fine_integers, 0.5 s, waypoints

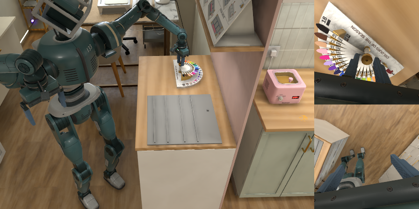R 375 -301 506, 0 0 -100, 0 -100 0, 110. L 150 713 97, 1 0 -100, -96 29 -1, 34. Base. Camera 1137 -554 1191, -51 53 -68, 73 68 -1
37501,-30058,50620,-31404,-6,1,11000,14977,71269,9748,-18634,25186,-7,3391,0,0,0

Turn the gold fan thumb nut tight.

37505,-30036,50613,-31404,-7,4,11000,14924,71208,9652,-25828,17868,-30,3391,-17,-2,-1
